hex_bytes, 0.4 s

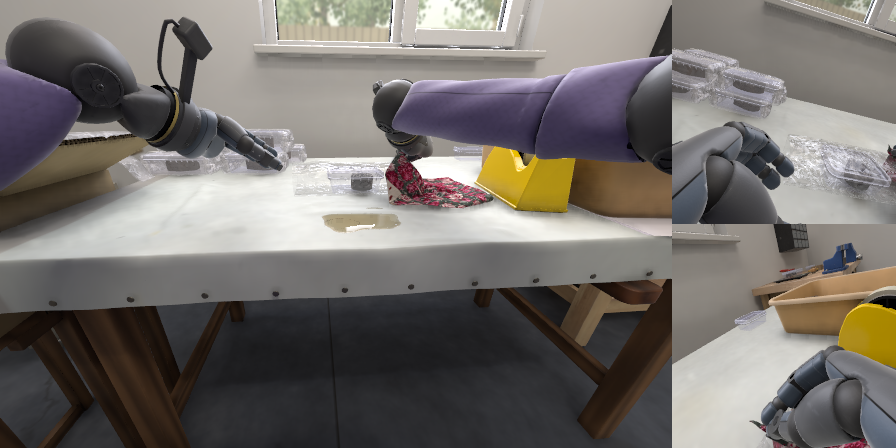R 151 80 578, -19 61 77, 97 2 23, 0, tips 17 37 106, 26 42 108, 7 42 108. L -100 57 377, 76 57 31, 38 0 -92, 45, tips 17 -10 105, 26 -71 107, 7 -71 107. Head -5 23. Camera 910, 0 40 92, 100 0 0

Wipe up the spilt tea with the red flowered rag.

800800800800800800FFF800800800800800800800800800800800800800800800770800800800800800800800800800800800
